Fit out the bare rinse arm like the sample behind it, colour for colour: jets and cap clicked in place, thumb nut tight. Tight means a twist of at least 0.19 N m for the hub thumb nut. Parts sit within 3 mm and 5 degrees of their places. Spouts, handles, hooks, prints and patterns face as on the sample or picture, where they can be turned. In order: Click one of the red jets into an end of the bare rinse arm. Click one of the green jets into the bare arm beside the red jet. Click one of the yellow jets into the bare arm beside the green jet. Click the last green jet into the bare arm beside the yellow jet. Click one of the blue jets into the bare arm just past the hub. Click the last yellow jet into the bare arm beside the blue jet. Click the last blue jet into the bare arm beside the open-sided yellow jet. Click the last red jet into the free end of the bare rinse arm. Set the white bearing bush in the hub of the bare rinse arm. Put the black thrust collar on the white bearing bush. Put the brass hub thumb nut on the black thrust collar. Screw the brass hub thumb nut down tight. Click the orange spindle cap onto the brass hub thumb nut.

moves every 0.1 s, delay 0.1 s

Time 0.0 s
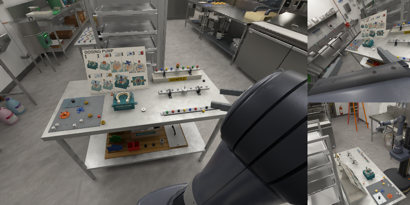C543 R554576338420528553558519579110e533526269

hold
B504499499
B513496497
B526492495
B538487493
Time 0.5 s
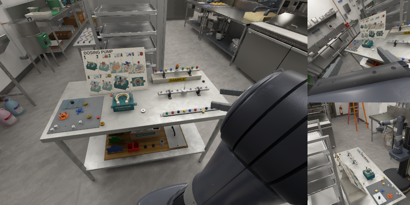C543 R554575339420528553559519579110e533526269

B547484491
B553482489
B557482488
B557481488
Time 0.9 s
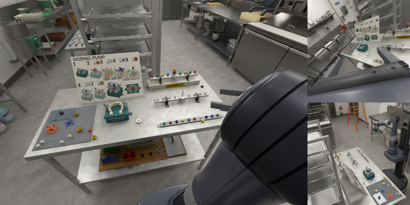C543 R554576338420528553558519579110e533526266

B555482489
B550483490
B543486491
B533489493
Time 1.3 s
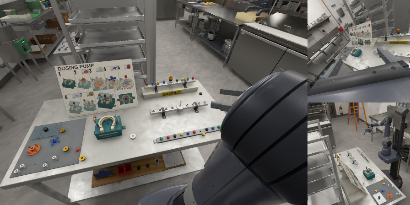C543 R554576338420528553558519579110e533526266

B521494496
hold
hold
hold
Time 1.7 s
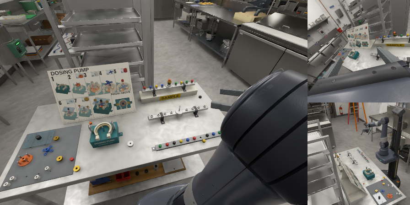C543 R554576338420528553558519579110e534526269

hold
hold
hold
hold
R500501500
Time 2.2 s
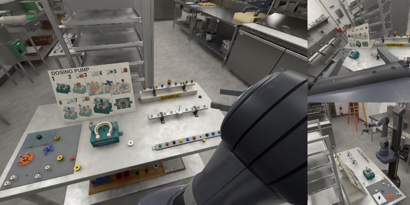C543 R554576338420528553558519579110e533526269

R500506500e500506500
R500513500e500514500
R500519500e500519500
R500524500e501520501
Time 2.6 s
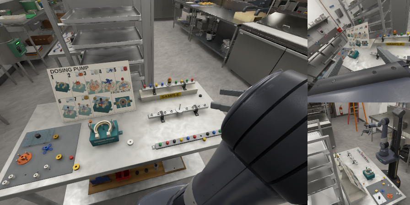C543 R554576338420528553558519579110e534525269

R500525500e502520501
R500521500e501520500
R500520500e500520500
R500519500e500520500
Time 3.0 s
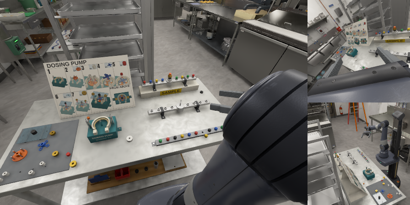C543 R554578338420528553558519579110e534525270

R500520500e500520500
R500519500e500520500
R500518500e499520500
R500519500e499521500
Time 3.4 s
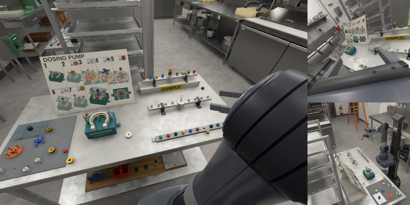C543 R554578338420528553558519579110e534525270

R500519501e500521500
R500520501e500521500
R500518500e499520499
R500513500e497519499
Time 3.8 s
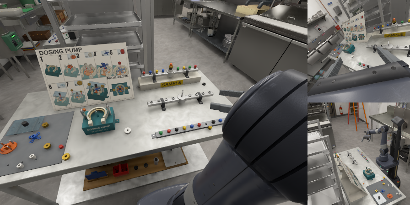C543 R554577338420528553558519579110e534525270

hold
hold
hold
hold
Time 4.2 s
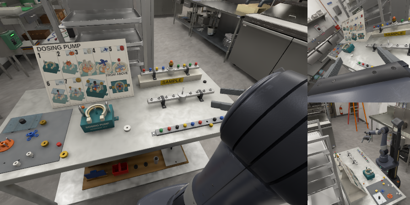C543 R554575338420528553558519579110e533526269

hold
R498503501497501499500
R496506502494501498500
R494510502490502497500
R494513503487503496500
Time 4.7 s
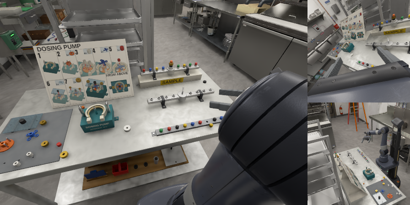C543 R553577339421531552559522577110e533526269

R494515504485503495500
R495517504484504494460
R495518504484506494460
R496519504485507493460
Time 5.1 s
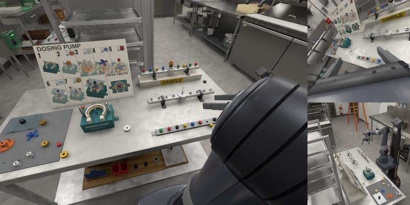C543 R550583340426548547565533568106e529526267

R498519504486508492460
R500519504487509492460
R501519504488509491460
R502520505489510490460
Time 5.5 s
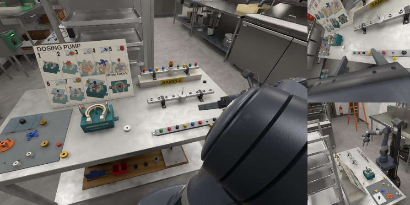C543 R549592342438565543576539552070e526526264

R504521505490511490466
R505520505491512489500
R507520506493512488500
R508519507495512488500
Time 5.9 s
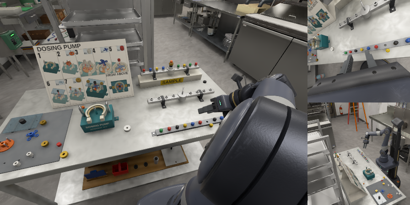C543 R551601344456580540589532533034e524527260

R509518509497513488500
R509518509499513487500
R508516510502512488500
R507513510504510489500
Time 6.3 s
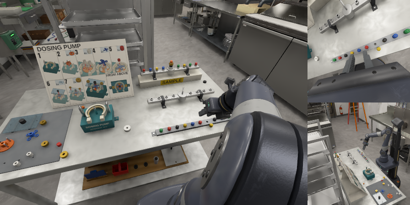C543 R555609348480588542598516513027e524527257

R505510509504508491500
R503506507503505494500
R502503504503503496500
R501502502
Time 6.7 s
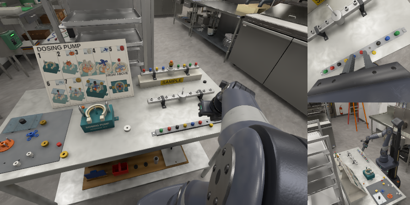C543 R557614352497587548600502502027e525527254

hold
hold
hold
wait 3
R501506502
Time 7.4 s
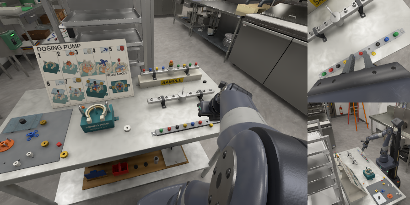C543 R557614352499587550600500501027e525527254

R501513504
R501519505
R501522506500500499500
R501523505
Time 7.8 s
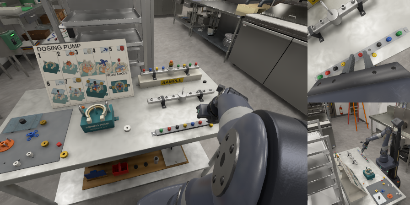C543 R557620354499587550600500501027e526527258

R501522504
R500519503
R500513502
R500507500
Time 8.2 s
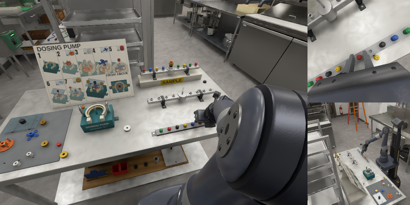C543 R557629356500587550600499501027e530526265

hold
hold
R501499500500500500472
hold
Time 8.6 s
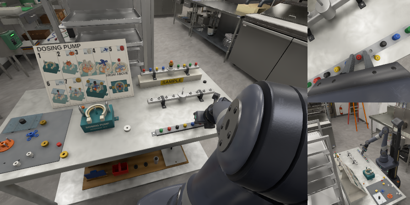C543 R557630355500587550600500501027e531526267

hold
R500500500
hold
hold
R500490500
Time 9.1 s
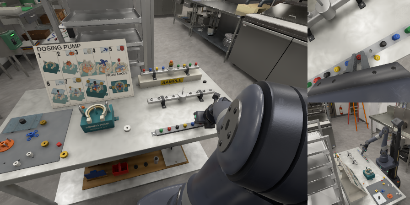C543 R557630355500587550600500501014e531526267

R500479501
R502468503
R505464508500501500500
R512471519500502500500
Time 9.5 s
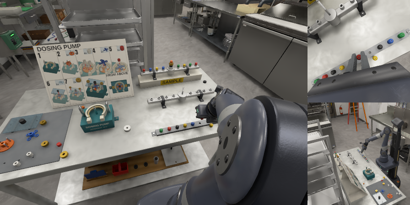C543 R558620357500587550600499501014e528526262

R519482531500502500500
R524492539500502500500
R526498542500503500500
R527500543
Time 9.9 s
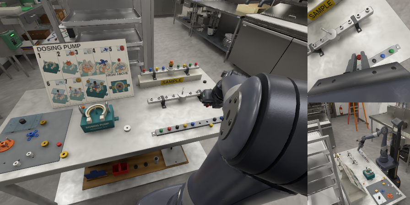C543 R566613371502587549600500498014e532526270

R526500543501502500500
R525501543501502500500
R523502543
R520504541
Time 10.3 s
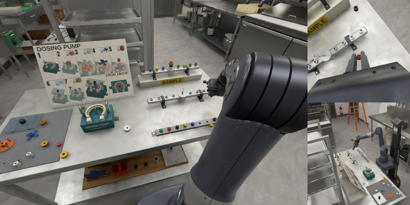C543 R578613390503587549600500495014e541529289

R516505537
R510505528
R505503517
R503501508
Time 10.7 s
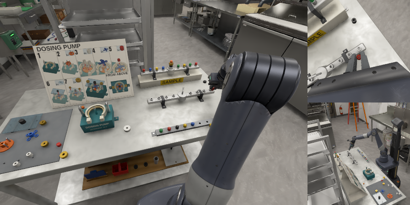C543 R583616404503587549600500495014e548535303

R501500503
hold
hold
hold
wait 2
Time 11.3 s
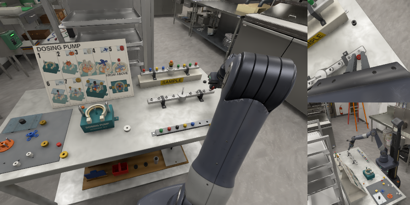C543 R584616406503587550600500494014e549536305

R500499499
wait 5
R501501505
R501502511
R501504512
R501505509
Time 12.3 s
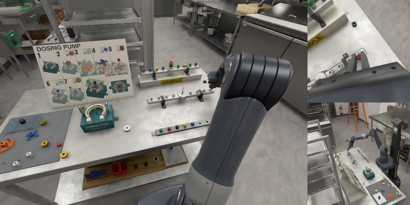C543 R584617409503587550600500494014e549537307

R500506504
R500505501
R500505500
R500506499
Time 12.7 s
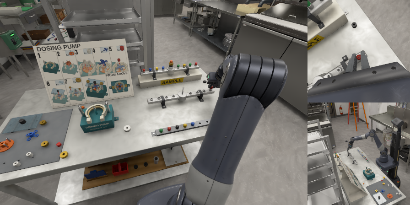C543 R585619411503587550600500495014e550539310

R500507499
R500508499
R500511499
R500512499
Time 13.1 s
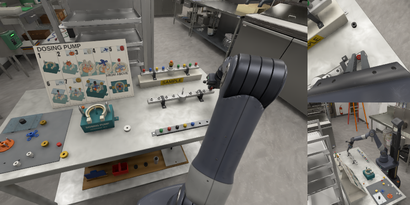C543 R585620411503586551600500494015e551539310

R500508499
R500504499
hold
hold
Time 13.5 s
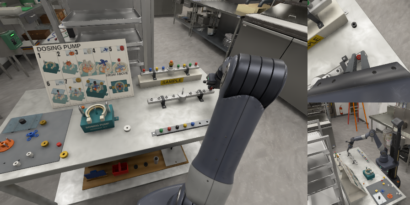C543 R585620411503586551600500494014e550539310

R500501499
R500499499
hold
R500498499499500500513
hold
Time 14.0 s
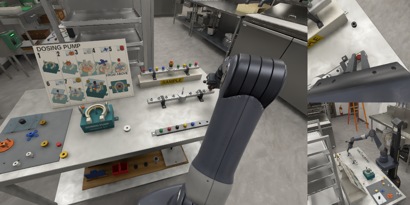C543 R585620411503586550600500494014e550539310

hold
R500499499
R500498498
R500493492500501500500
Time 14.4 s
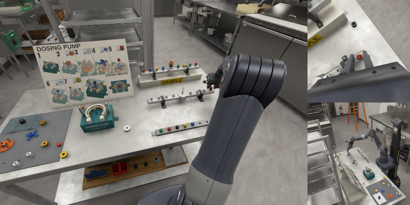C543 R585620411503587549600500495027e550539310

R501487484
R504486470501503500500
R508490459501505500500
R511498453501506500500
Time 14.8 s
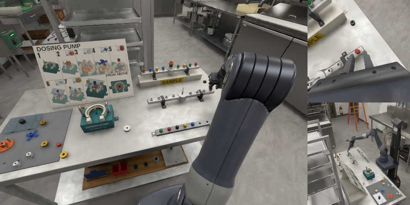C543 R585616404504587550600500492027e548535303

R512506452500506500500
R512510451500507500500
R512511452501508500500
R512511455501507500500
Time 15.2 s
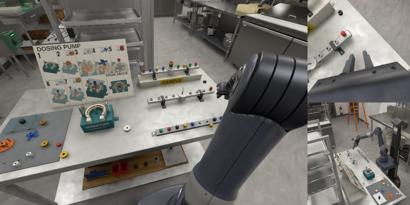C543 R590617383509586550598500482027e545530289

R510511459500507500500
R507509470500506500500
R505505482
R503503490499502500500
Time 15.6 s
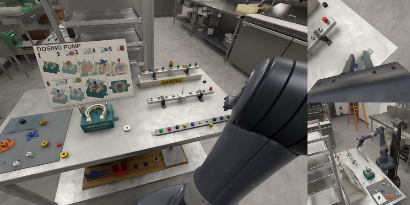C543 R595622366514585550596500472027e541528281

R501501496
R500500499
hold
hold
R501508502
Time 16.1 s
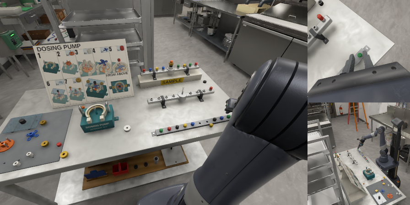C543 R596623363515586549596500471027e541527280

R501515505
R501518504
R500515502
R500509501500500499500
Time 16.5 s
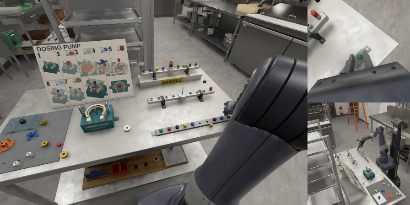C543 R596629365515586549596500471027e544528283

hold
hold
R500499499500500500472
hold
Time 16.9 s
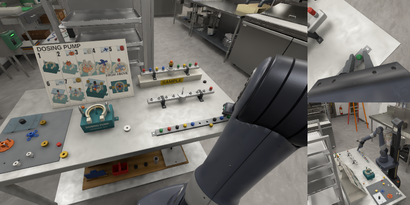C543 R596630365516586549596499471027e544529284

hold
R500500500
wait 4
R500501501
hold
hold
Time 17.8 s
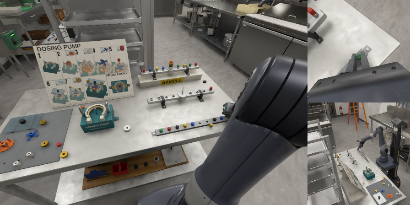C543 R596630365516586549596499471014e545529284

R500491500
R500480501
R498469503500499500500
R494465507500497500500
R487470517500495500500
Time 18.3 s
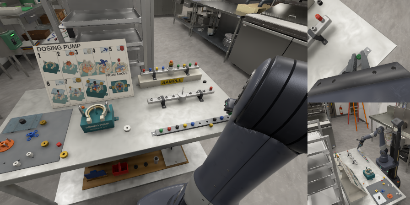C543 R596623366515586549596499471014e542528281

R481481528500492500500
R476491536500490501500
R473497540501490501500
R473501541501490500500
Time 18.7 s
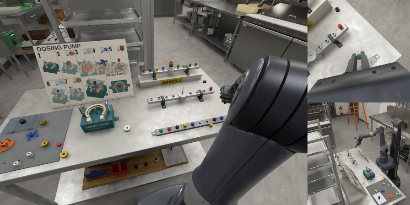C543 R588613377510586550598499482014e541528283

R475503542501491500500
R480505539500492500500
R484505536500494500500
R490504526501496500500
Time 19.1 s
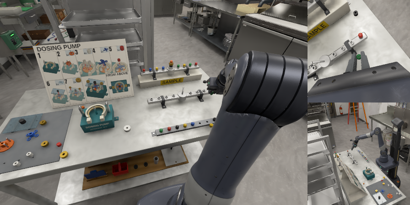C543 R577615395503586551600499496014e543531294

R495504515
R498502507501499501500
R499500503
hold
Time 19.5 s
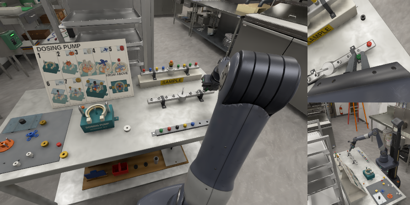C543 R574616403500585552600500500014e545533300

hold
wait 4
R500500506
R500501511499499499500
R500503512
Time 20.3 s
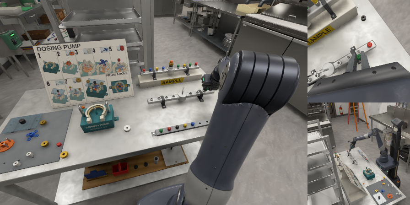C543 R574616404500585552600500500014e545534301

R500504509500500500500
R501505505
R500505501
R500506499
